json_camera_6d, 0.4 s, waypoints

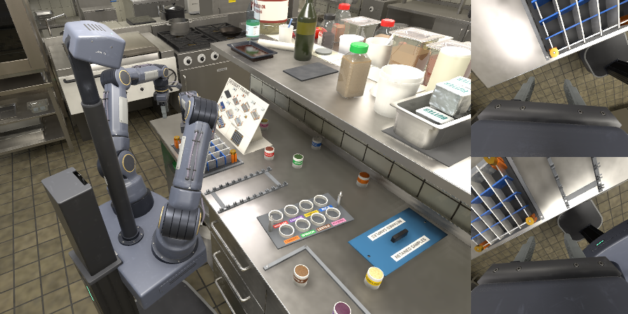R -185 -49 1409, 1 81 59, 13 59 -80, 60. L -366 -232 1669, 1 81 59, 4 58 -81, 60. Base. Camera 1009, 0 -81 -59
{"right": {"position": [-0.185, -0.049, 1.409], "rotation": [0.991, -0.087, 0.099, 0.131, 0.586, -0.799], "gripper": 0.060}, "left": {"position": [-0.366, -0.232, 1.669], "rotation": [0.999, -0.033, 0.031, 0.044, 0.584, -0.810], "gripper": 0.060}, "base": [0.000, 0.000, 0.000]}

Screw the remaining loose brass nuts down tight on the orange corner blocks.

{"right": {"position": [-0.185, -0.050, 1.408], "rotation": [0.990, -0.093, 0.109, 0.143, 0.583, -0.800], "gripper": 0.060}, "left": {"position": [-0.368, -0.237, 1.667], "rotation": [0.994, -0.068, 0.088, 0.111, 0.581, -0.807], "gripper": 0.060}, "base": [0.000, 0.000, 0.000]}
